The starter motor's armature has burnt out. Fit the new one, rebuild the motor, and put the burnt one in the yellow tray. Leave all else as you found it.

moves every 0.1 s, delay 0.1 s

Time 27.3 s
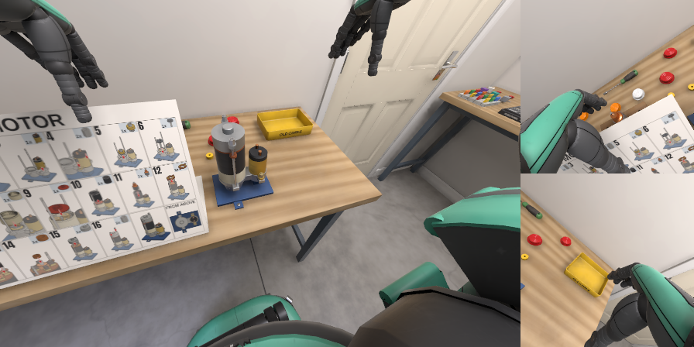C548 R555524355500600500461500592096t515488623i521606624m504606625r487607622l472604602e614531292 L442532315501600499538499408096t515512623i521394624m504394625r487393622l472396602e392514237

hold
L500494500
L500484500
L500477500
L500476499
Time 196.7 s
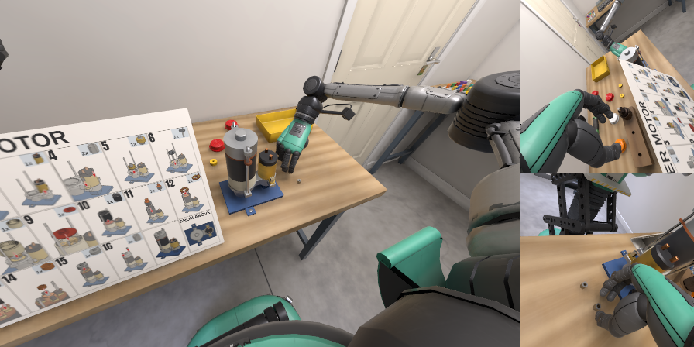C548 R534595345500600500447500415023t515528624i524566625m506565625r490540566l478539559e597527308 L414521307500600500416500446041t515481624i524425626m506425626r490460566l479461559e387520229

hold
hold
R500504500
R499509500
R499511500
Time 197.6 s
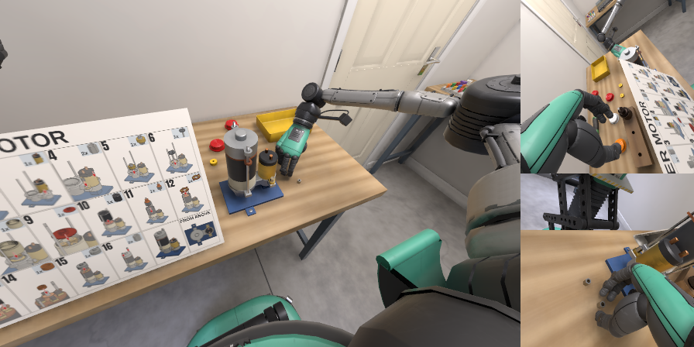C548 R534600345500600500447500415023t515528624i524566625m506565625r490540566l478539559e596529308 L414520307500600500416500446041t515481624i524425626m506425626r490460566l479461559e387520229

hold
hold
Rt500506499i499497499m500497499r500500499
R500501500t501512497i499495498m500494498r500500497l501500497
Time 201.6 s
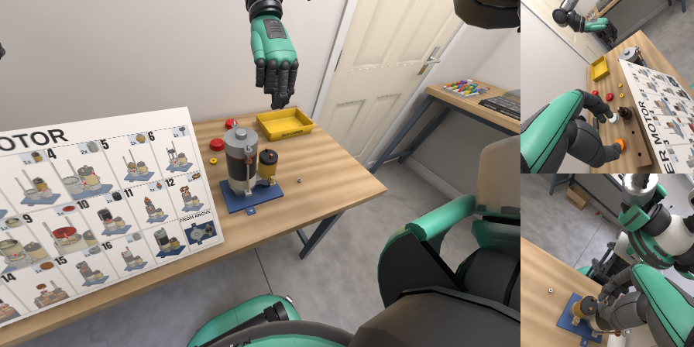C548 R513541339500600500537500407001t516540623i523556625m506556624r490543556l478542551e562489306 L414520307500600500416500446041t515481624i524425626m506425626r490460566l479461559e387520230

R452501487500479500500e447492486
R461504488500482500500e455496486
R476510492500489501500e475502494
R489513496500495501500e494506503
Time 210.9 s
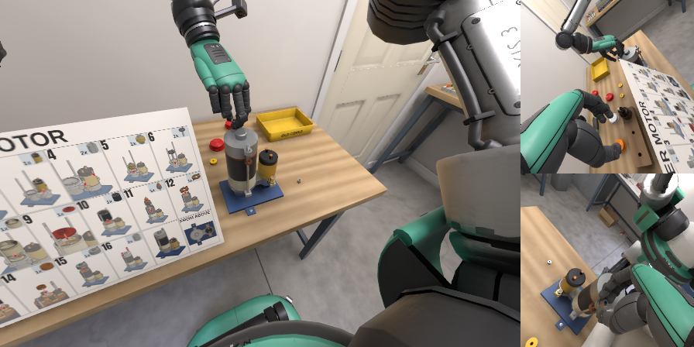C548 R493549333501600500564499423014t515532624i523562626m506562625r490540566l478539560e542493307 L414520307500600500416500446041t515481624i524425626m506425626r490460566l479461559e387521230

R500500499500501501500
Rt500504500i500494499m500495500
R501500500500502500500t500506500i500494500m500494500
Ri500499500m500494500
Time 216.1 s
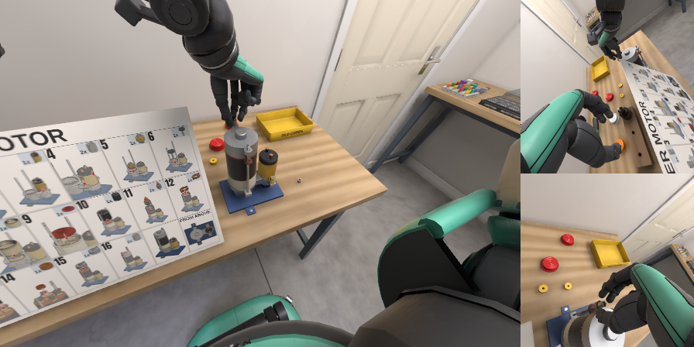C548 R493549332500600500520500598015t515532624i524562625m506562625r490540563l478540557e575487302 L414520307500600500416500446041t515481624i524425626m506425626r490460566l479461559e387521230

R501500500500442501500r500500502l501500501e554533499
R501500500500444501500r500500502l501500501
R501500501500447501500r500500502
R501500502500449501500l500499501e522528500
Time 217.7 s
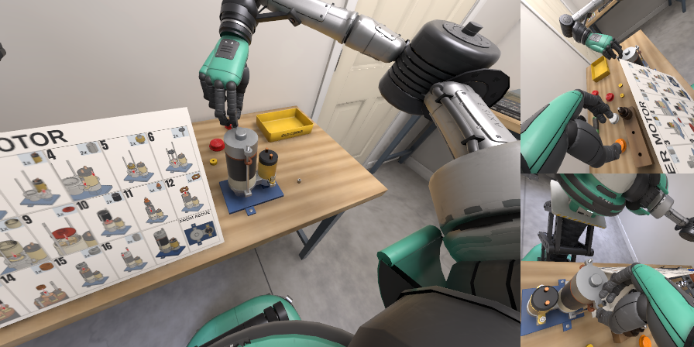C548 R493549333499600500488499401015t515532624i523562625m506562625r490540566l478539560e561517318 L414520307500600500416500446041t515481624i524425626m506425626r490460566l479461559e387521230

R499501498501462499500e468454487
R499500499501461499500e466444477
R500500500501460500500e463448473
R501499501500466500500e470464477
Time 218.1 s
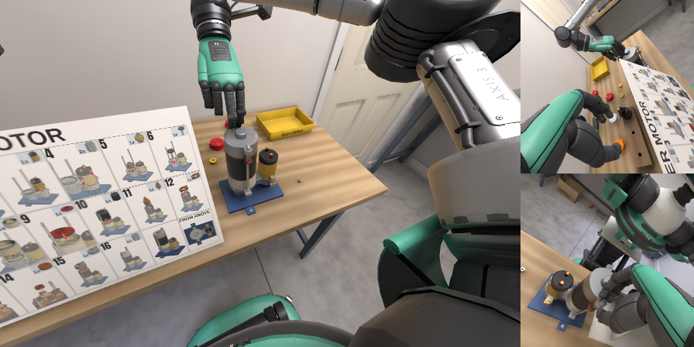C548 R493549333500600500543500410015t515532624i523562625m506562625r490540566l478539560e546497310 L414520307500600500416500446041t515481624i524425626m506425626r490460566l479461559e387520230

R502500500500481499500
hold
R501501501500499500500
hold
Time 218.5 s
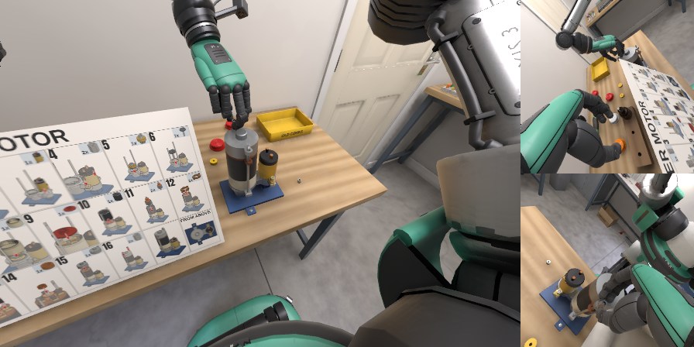C548 R493549333501600500564499423015t515532624i523562625m506562625r490540566l478539560e543493307 L414520307500600500416500446041t515481624i524425626m506425626r490460566l479461559e387521230

hold
hold
hold
hold
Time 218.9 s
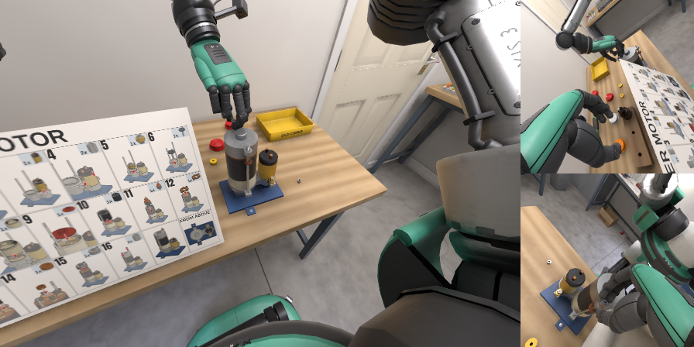C548 R493550333500600500564499423015t515532624i523562625m506562625r490540566l478539560e543494307 L414520307500600500416500446041t515481624i524425626m506425626r490460566l479461559e387521230

R500500499
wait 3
R500500500t500504500i500496500m500496500
R500499501500501500500t500505500
Rt500505500i500495500m500496500
R500500500500501500500t500505500i500495500m500496500
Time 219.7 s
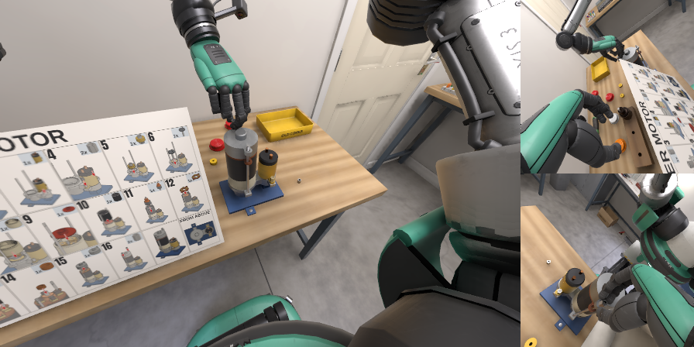C548 R493549333500600499563499423008t515536624i523558625m506558625r490540566l478539560e543494308 L414520307500600500416500446041t515481624i524425626m506425626r490460566l479461559e387521230

R500500499500502500500t500505500i500495500m500496500
R500500500500505500500t500501500i500499500m499500500
R500500500500519500500t500505498i499498499m500499499r500500499e512510508
R501500500500535500500t500510496i499496498m500497498r500500497l501501498e526518514
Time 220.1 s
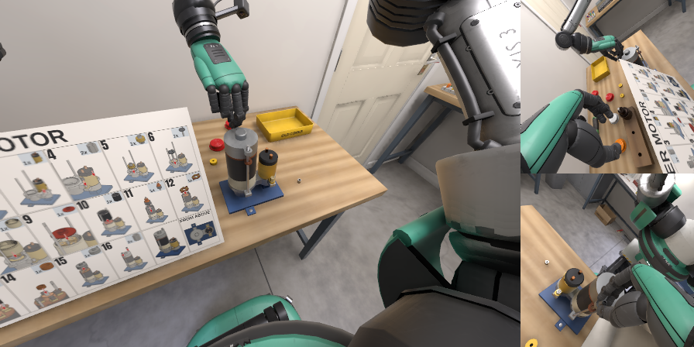C548 R493549333501600500558499419004t515537625i524556626m506557625r490540566l478539560e544495309 L414520307500600500416500446041t515481624i524425626m506425626r490460566l479461559e387521230

R501500500500548500500i499495498e539522515
R501500500500556500500t501505498i499497499m500499500r500500497l501500497e549520511
R501500499500561500500t502505498i499496498r500500497l500500498e558520506
R501499499500562500500t503506498m500498499r500500497l500500498e561521501
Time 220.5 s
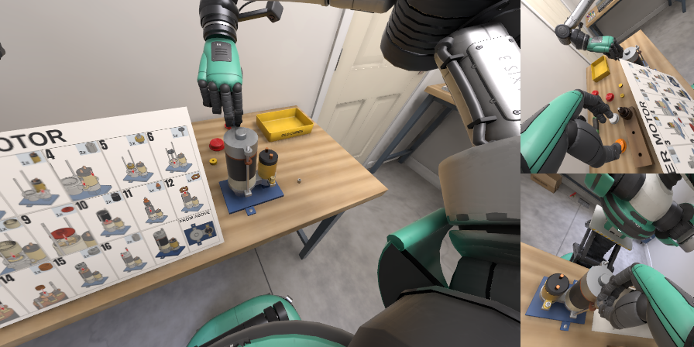C548 R493549333500600500489500401001t514539624i524556625m506555625r490540563l479539557e563504314 L414520307500600500416500446041t515481624i524425626m506425626r490460566l479461559e387521229

R501499499500561500500r500500497l500500498
R500499500500561500500t503508498i499497499r500500497l501501498
R500499499500561501500t502509497i499496499l501501498
R500499499500560501500t502509497i499495498m500498499r500501498l500501498e543491475
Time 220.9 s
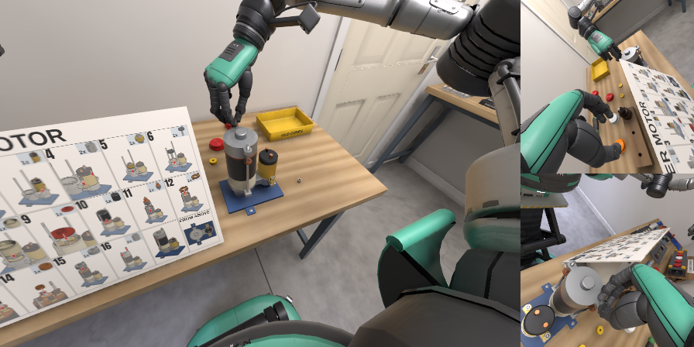C548 R493550333501600500416501446001t515539624i524556625m506554624r490540559l479540554e587507308 L414520307500600500416500446041t515481624i524425626m506425626r490460566l479461559e387520230

R499499499500556501500t502510497i498494498r500501498l500500498
R499499499500551501500m500497499l500501498e519480477
R498499499500548501500r500501499
R498499499500546500500
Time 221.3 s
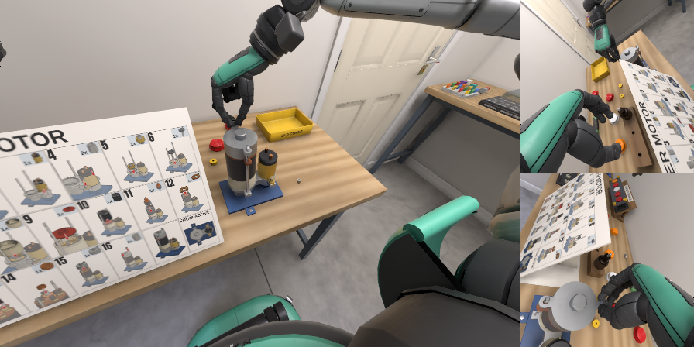C548 R494550333500600500403500522001t515539624i523556625m506554624r490541557l479541552e596499299 L414520307500600500416500446041t515481624i524425626m506425626r490460566l479461559e387521230

R499499499500546500500e494484494
R499499499500547500500i499495498m500498499r499501499e488495505
R499499500500550500500e479500514
R498499500499553499500
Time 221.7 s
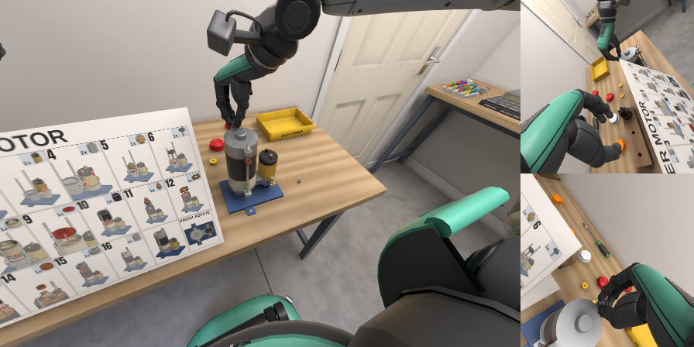C548 R493550332500600500438499579001t515539624i523555625m506554624r490542556l479542551e592495299 L414520307500600500416500446041t515481624i524425626m506425626r490460566l479461559e387521230

R498499500499557499500
R498499500500560499500
R499499501500562499500
R499499501500562499500e438484501
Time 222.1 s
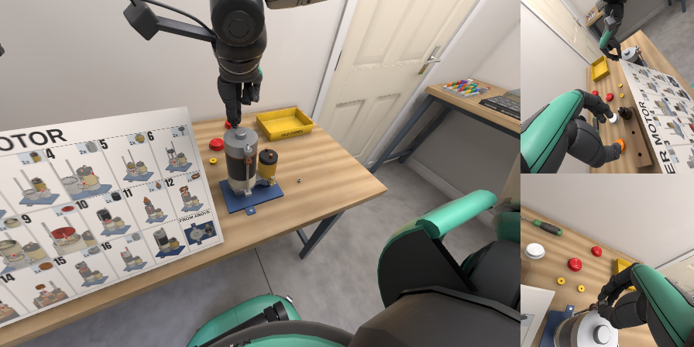C548 R493550332499600500516500599001t515539624i523555625m506554624r490542556l478542551e571486302 L414520307500600500416500446041t515481624i524425626m506425626r490460566l479461559e387520230

R499499501499562498500e439487497
R500500501499562498500
R500500501499562499500e454504501
R500500501499557499500t504511496r500501500
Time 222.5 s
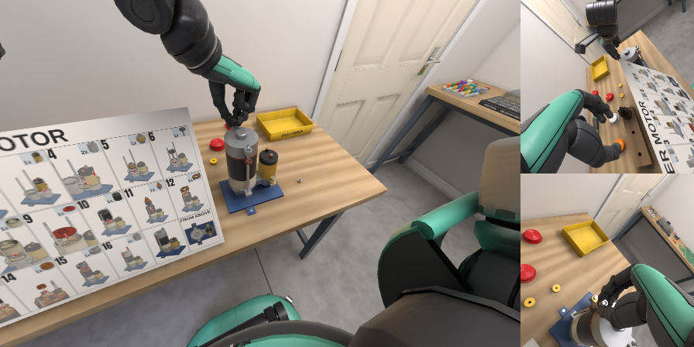C548 R493550333500600501587500549001t515539624i523555625m506554624r490542556l478542551e549484301 L414520307500600500416500446041t515481624i524425626m506425626r490460566l479461559e387521230

R500499501499547499500
R500500501499539499500
R501500501499534500500e483501496
R501499501499522500500e486494491
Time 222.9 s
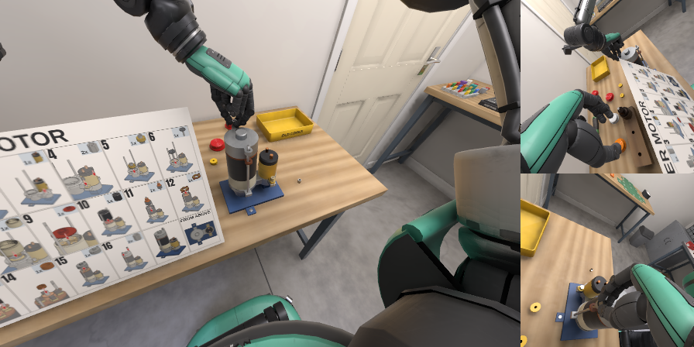C548 R493550333500600501599500485001t515539624i523555625m506554624r490543556l478542551e541486302 L414520307500600500416500446041t515481624i524425626m506425626r490460566l479461559e387521230

R500499500
hold
hold
Rt502508498i499497499
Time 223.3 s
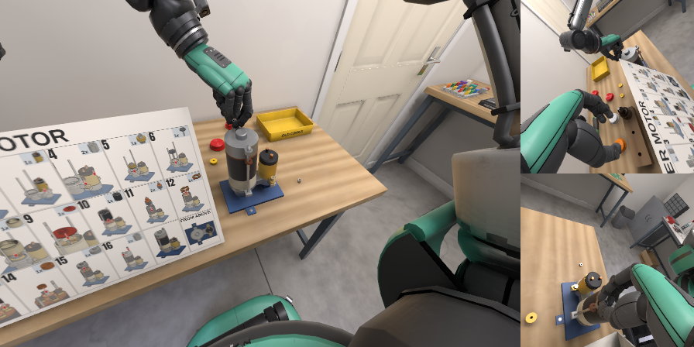C548 R493550333500600501596500472001t515539624i523555625m506555624r490543556l478542551e539485301 L414520307500600500416500446041t515481624i524425626m506425626r490460566l479461559e387521230

R501499500499498500500t501503500i500499500m500499500
R501498500499490500500t500499500i500501500m500501500
R501498500499480500500i500501500m500502500
R501497500499463500500t500499499i500502500m500503500
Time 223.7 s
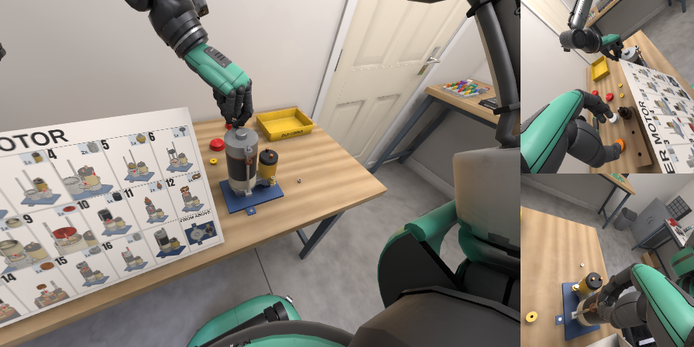C548 R493549333500600501598500481004t515537625i523556625m506555625r490543556l478542551e540484300 L414520307500600500416500446041t515481624i524425626m506425626r490460566l479461559e387521230

R500497499499449500500t500499499i500503500m500503500e520486492
R500498498499443500500t500497500i500504500m500503500
R500499497500442500500t500497500
R500499498500442500500e547501504
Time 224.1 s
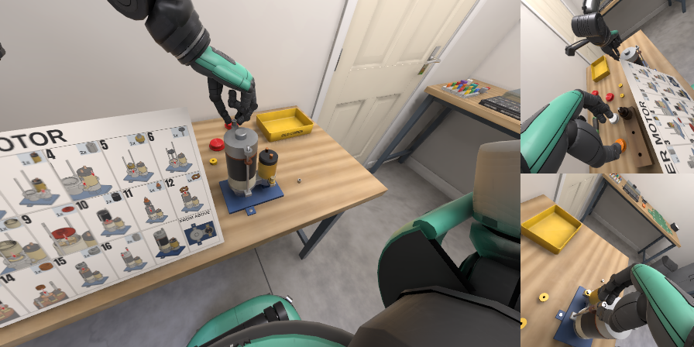C548 R493549333500600500586500552010t515534624i523559625m506559625r490543556l478542551e553479298 L414520307500600500416500446041t515481624i524425626m506425626r490460566l479461559e387521230

R501499499500443500500i500501500m500501500r500499502l500499501e553512509
R501500500500443500500i500501500m500502500r500498506l501498505e558523512
R501500500500442501500r500499505l500499504
R501500500500442501500t500499500i500501500r500499503l500499502
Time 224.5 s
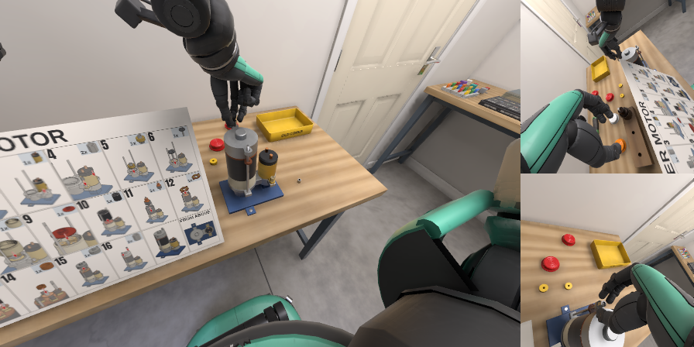C548 R493549332500600500518500598014t515532624i523561625m506561625r490541560l479540554e576487301 L414520307500600500416500446041t515481624i524425626m506425626r490460566l479461559e387521230

R501500500501443500500r500500502l500500502e552532499
R501500500501445500500r500500502
R501500501500447501500r500500502
R501500502499449501500r500500502l500500502e523529500
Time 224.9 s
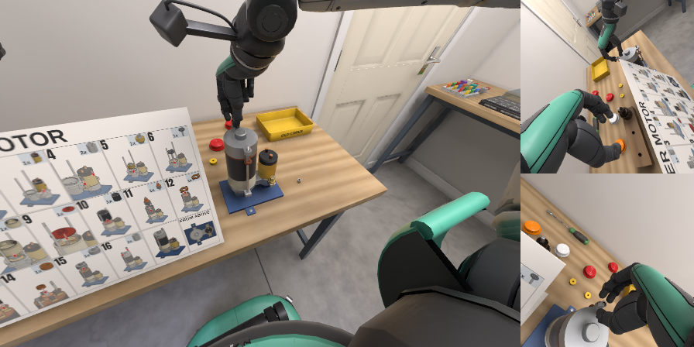C548 R493549332501600501440500580015t515532624i523562625m506562625r490541563l478540557e594501301 L414520307500600500416500446041t515481624i524425626m506425626r490460566l479461559e387521230

R501501502499450500500r500500502
R500500502499449500500e500533514
R500500502499447501500r500499501l501500501e489537521
R500502502499445501500r500499501
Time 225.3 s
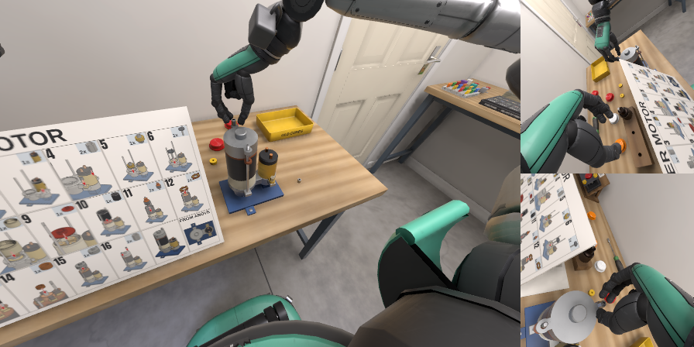C548 R493548333501600501402500517015t515532624i523562625m506562625r490541565l478540558e596514306 L414520307500600501416500446041t515481624i524425626m506425626r490460566l479461559e387521230

R499501501499443500500
R499500500499442500500l500499501
R498500499499441500500e452503520
R498500499500441500500
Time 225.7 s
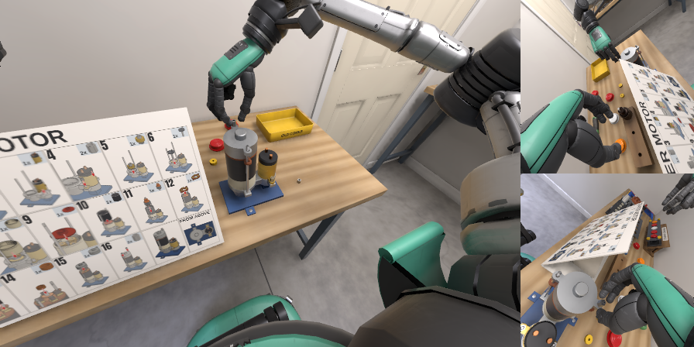C548 R493549333500600500421500439015t515532624i523562625m506562625r490540566l479539560e580519315 L414520307500600500416500446041t515481624i524425626m506425626r490460566l479461559e387521230

R499500499500441500500e445494512
R499500499500446499500
R499500499500454499500e458492502
R499501498500460499500e466476496
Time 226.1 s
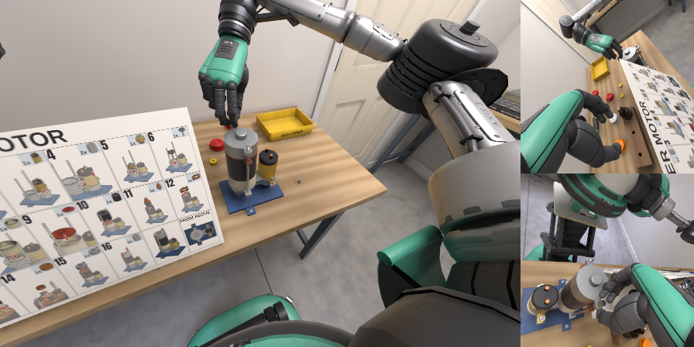C548 R493549333499600500489499401015t515532624i523562625m506562625r490540566l479539560e560517318 L414520307500600500416500446041t515481624i524425626m506425626r490460566l479461559e387521230

R499501499501462499500e468454486
R500500499501461499500e465444477
R501501500501460500500e463451474
R500499501500467500500e473466477
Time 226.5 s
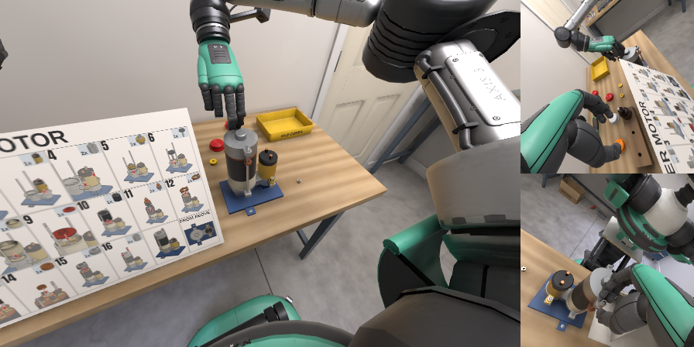C548 R492550333500600499538499408015t515532624i523562625m506562625r490540566l479539560e549502313 L414520307500600500416500446041t515481624i524425626m506425626r490460566l479461559e387521230

R501500500500482500500
hold
hold
hold
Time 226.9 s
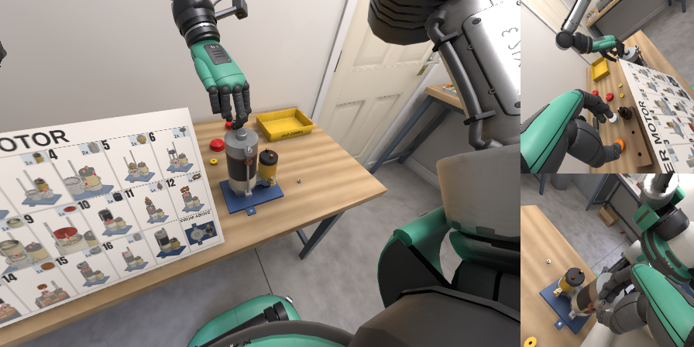C548 R493550333500600500564500423015t515532624i523562625m506562625r490540566l479539560e543493308 L414520307500600500416500446041t515481624i524425626m506425626r490460566l479461559e387521230

hold
Rt500501500i500499500m500499500
R500500500500501500500t500504500i500496500m500496500
hold
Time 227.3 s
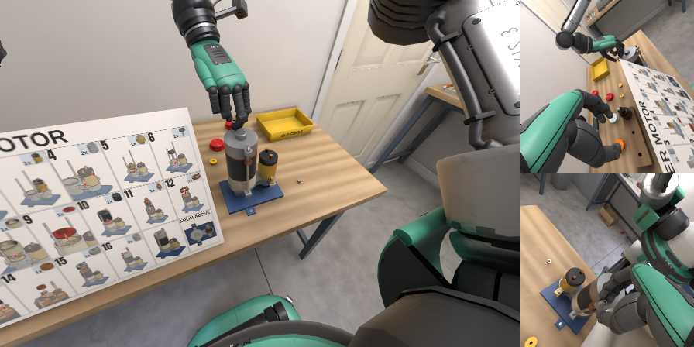C548 R493550333500600500564500423014t515532624i523561625m506561625r490540566l479539560e543494308 L414520307500600500416500446041t515481624i524425626m506425626r490460566l479461559e387521230

R500500500500502500500t500504500i500496500m500496500
Rt500504500i500496500m500496500
R500500500500505500500t500504500i500496500m500496500
R500500500500519500500t500502500i500501500m500496500e512511509
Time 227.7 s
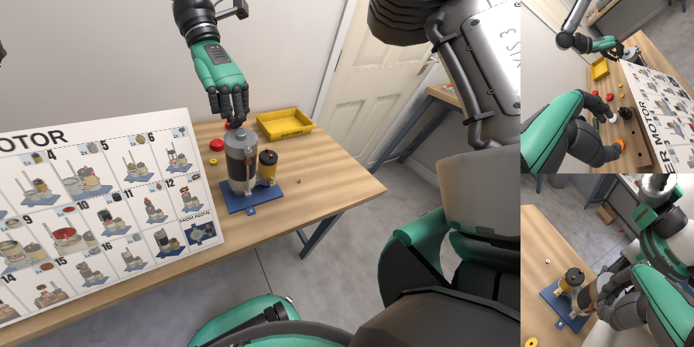C548 R493550333500600500562500421005t515537624i524557626m506556625r490540566l479539560e543494308 L414520307500600500416500446041t515481624i524425626m506425626r490460566l479461559e387521230

R501500500500535500500t500503499i499498499m500500499l500500499e524520516
R501500501500549500500t501507497i499496498m500499498r500501498l501501498e537521515
R501500500500557500500t501505498m500500499r500500497l501500497e548521512
R501499500500560500500m500498500r500500497l501500497e556521507
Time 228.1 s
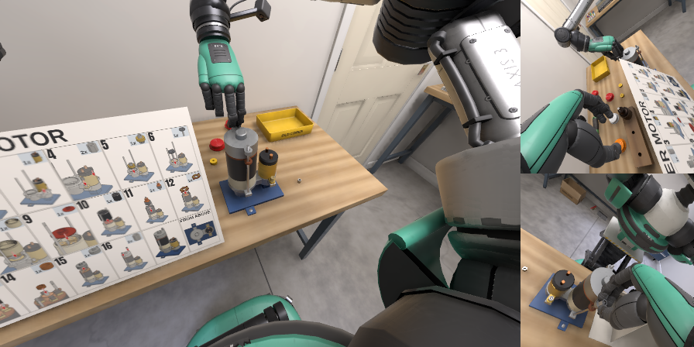C548 R493550333500600500511500401002t515539624i524557625m506555624r490540565l479539558e558502313 L414520307500600500416500446041t515481624i524425626m506425626r490460566l479461559e387521230

R501499499499561500500t501504499i499495499r500500497e560524502
R501499499500561500500t501505499r500500497l500500498
R501500500500561500500t501507498m500498499r500500497l500500498
R501499500500561501500t501508497i499495498r500500497l500501498e551494477
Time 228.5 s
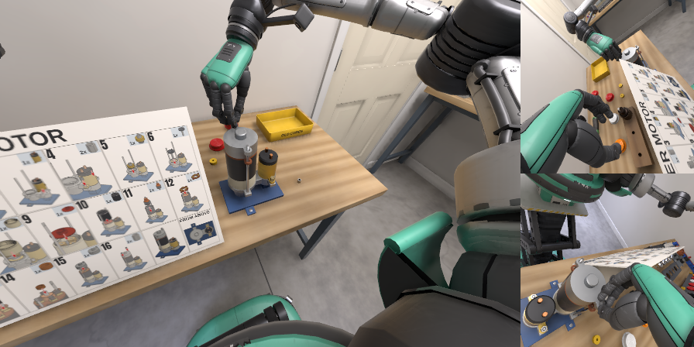C548 R493550333501600500438501421002t515538624i524556625m506554624r490540562l479539556e576508313 L414520307500600500416500446041t515481624i524425626m506425626r490460566l479461559e387521230

R500499499500560501500t501509497r500501497l501501498
R499499499500556501500l500501498e531485475
R499499499500551501500t502509497i498494498m499496498r500501498l500501498
R499499499500548501500e509475479
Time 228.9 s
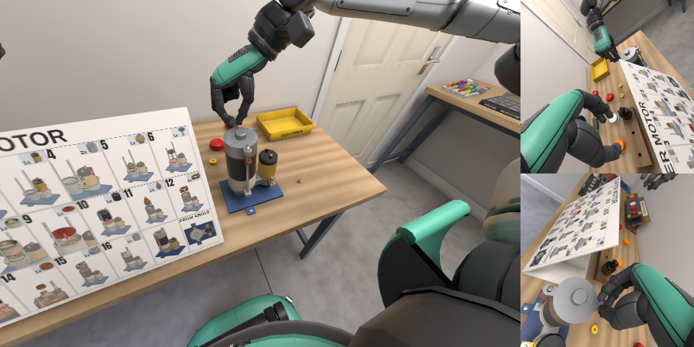C548 R493550333500600500400500505001t515539624i524556625m506554624r490541558l479540553e595502301 L414520307500600500416500446041t515481624i524425626m506425626r490460566l479461559e387521230

R499499499500546500500e500475484
R499499499500546500500t502510497m500498499r499501499l500501499e494484494
R499499500500548500500e488494505
R499499500500550499500e479498514
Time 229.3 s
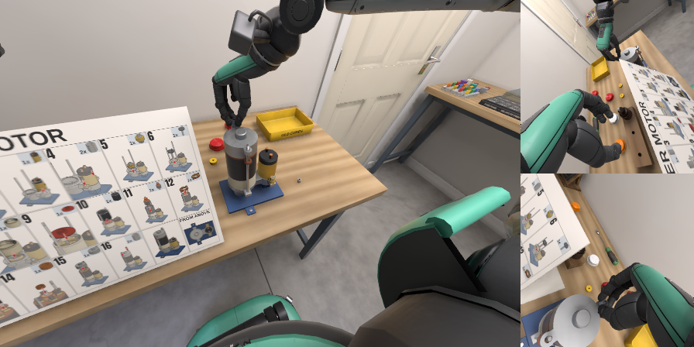C548 R494550332500600500425500567001t515539624i523556625m506553624r490542557l478541551e594495298 L414520307500600500416500446041t515481624i524425626m506425626r490460566l479461559e387521230

R498499500499553499500i499494498r500501499
R498499500500557499500
R498499500500560499500
R499499501500562499500
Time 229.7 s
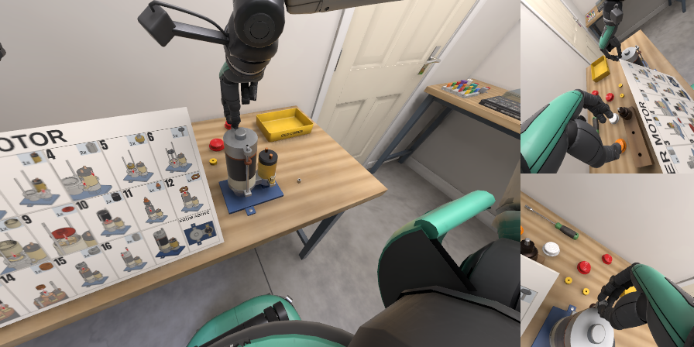C548 R493550332499600500483500599001t515539624i524555625m506553624r490542556l478542551e583491301 L414520307500600500416500446041t515481624i524425626m506425626r490460566l479461559e387521230

R499499501500562499500e438484501
R499500501499562498500e440487496
R499500501499562498500
R500499501499562499500e454504501
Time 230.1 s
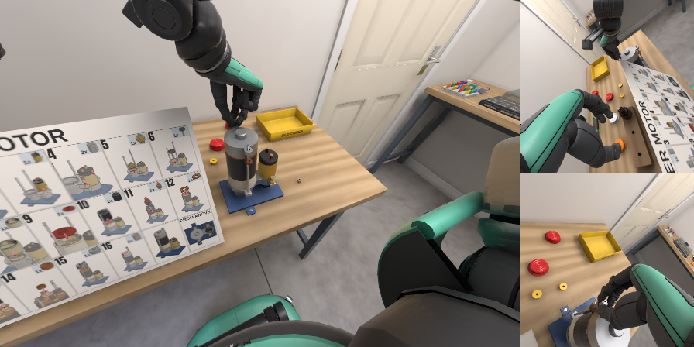C548 R493550333499600501574500567001t514538624i524554625m506553624r490543556l478542551e554483301 L414520307500600500416500446041t515481624i524425626m506425626r490460566l479461559e387521230

R500499501499556499500
R500500501499546499500
R500500500499539499500
R500500500499534500500e482501496
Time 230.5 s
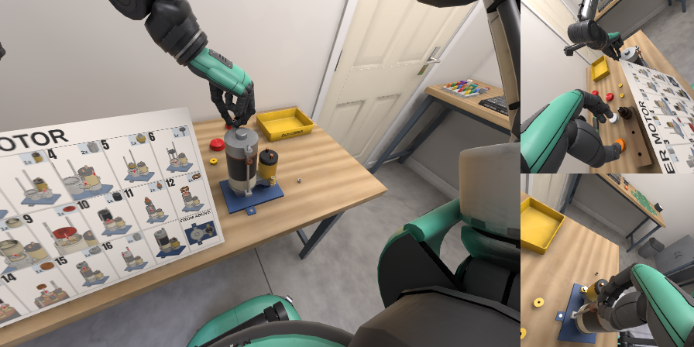C548 R493550333500600501600500498001t514538624i523554625m506554624r490543556l478542551e543487303 L414520307500600500416500446041t515481624i524425626m506425626r490460566l479461559e387521230

R500500500498522500500e484494491
R500499500499509500500
hold
Rt504511496m500497499r500501500
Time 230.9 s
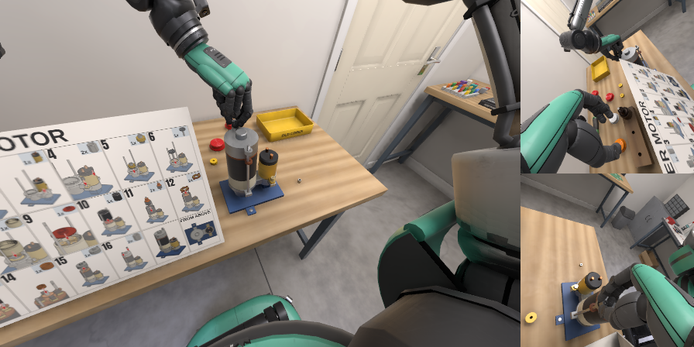C548 R493550333500600501596500472001t514538624i523554625m506554624r490543556l478542551e539485301 L414520307500600500416500446041t515481624i524425626m506425626r490460566l479461559e387521230

Rt503509497i499496498
Rt501503499i500499500m500499500r499500500
R500499500499499500500t500499500i500501500m500501500r500499500
Rt500499500i500501500m500502500
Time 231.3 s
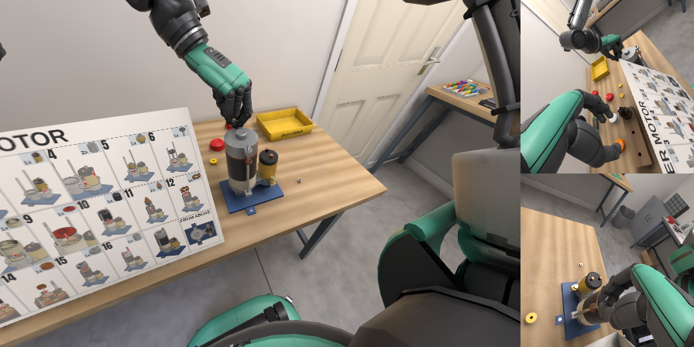C548 R493550333500600501596500472001t514538624i524555625m506554624r490543556l478542551e539485301 L414520307500600500416500446041t515481624i524425626m506425626r490460566l479461559e387521230

R500499500t500498500i500502500m500502500
R500495499t500498500i500503500m500502500
R500490499499499500500t500495500i500506500m500505500r500500501l500500501
R500486499499491500500t501493500i500508500m500510500r500499504l500498504
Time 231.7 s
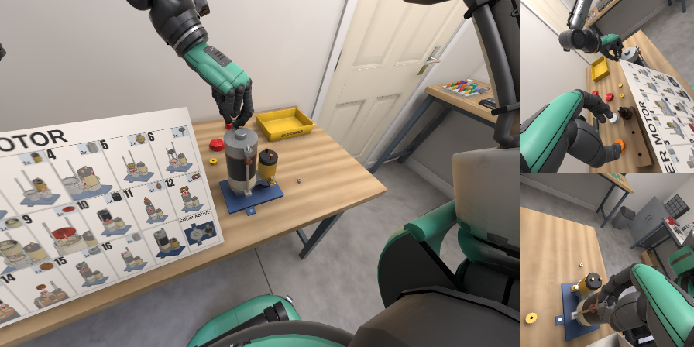C548 R493548333500600500596500473007t514535624i524557625m506557625r490542556l478542551e539485300 L414520307500600500416500446041t515481624i524425626m506425626r490460566l479461559e387521230

R501484499499481500500i500507500m500508500l500499503
R510487500500468500500t501496500r500499507l501498505e520485491
R522492500500456500500r500499505l500500503e539481490
R531496500500448500500r500499505l500500503e557484490
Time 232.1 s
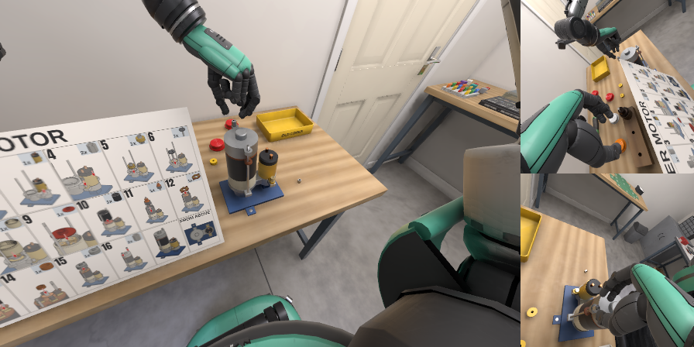C548 R496543333500600500600500508022t515528624i524565625m506566625r490541562l478540556e549479297 L414520307500600500416500446041t515481624i524425626m506425626r490460566l479461559e387521230

R536498501500444500500r500500502l500500502e570492490
R537499501500443500500r500500502e580504490
R536499501500443500500r500500501e587518489
R535500501500443500500l501500501e589535487
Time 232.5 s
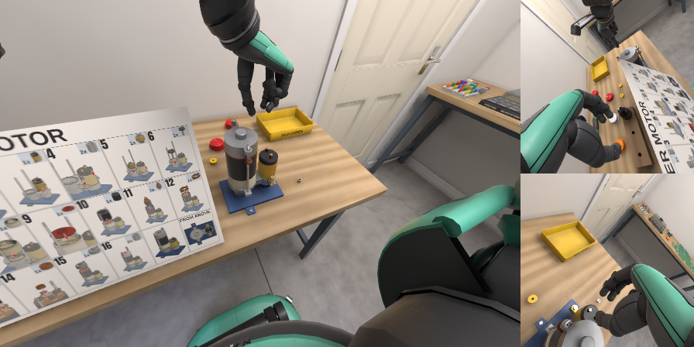C548 R510542334500600500563500578022t515528624i524565625m506566625r490540566l478540558e581480293 L414520307500600500416500446041t515481624i524425626m506425626r490460566l479461559e387521230

R535502500500444500500e587553484
R532504500500448500500e576572487
R529507500501452500500e559586490
R527511501500454500500e543585487
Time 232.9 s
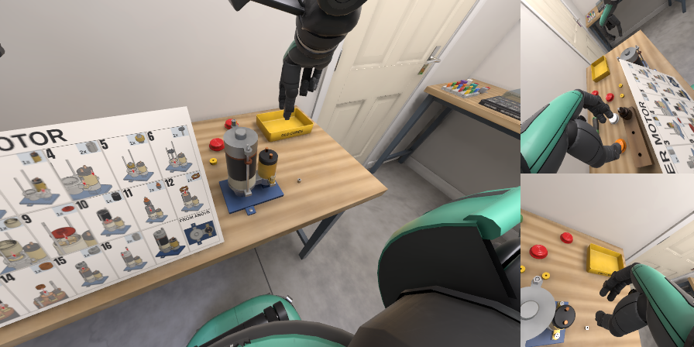C548 R524543334499600500488500599022t515528624i524565625m506566625r490540566l479540559e613509288 L414520307500600500416500446041t515481624i524425626m506425626r490460566l479461559e387521230

R527516502500452500500e531572478
R527521502500449499500e521553474
R522525501501447500500e512535480
R516529500500445500500e505516491
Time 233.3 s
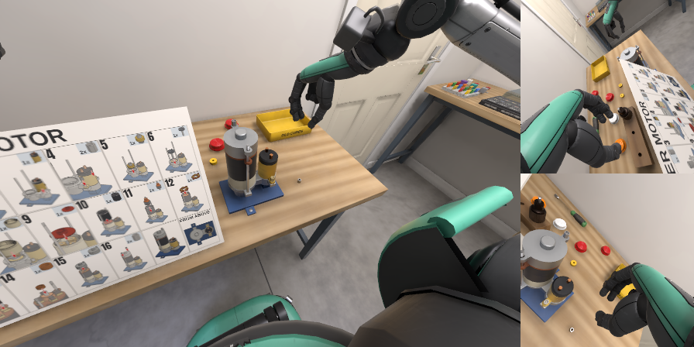C548 R534549334500600500432500574022t515528624i524565625m506566625r490540566l479540559e621530280 L414520307500600500416500446041t515481624i524425626m506425626r490460566l479461559e387521230

R511534501500444500500
R507535501501443500500
R505535501501442500500
R503535500500441500500e478476535
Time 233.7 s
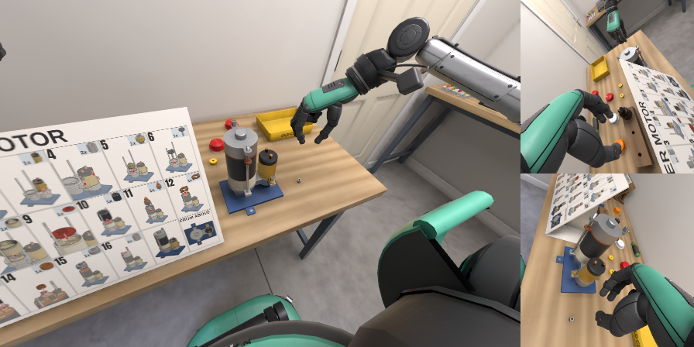C548 R539565335500600500400500491022t515528624i524565625m506566625r490540566l479540559e620528283 L414520307500600500416500446041t515481624i524425626m506425626r490460566l479461559e387521230

R503535500500442501500e472481539 Le500499499
R502535500500446501500e469490537
R501534500500461501500
R501536499500479500500
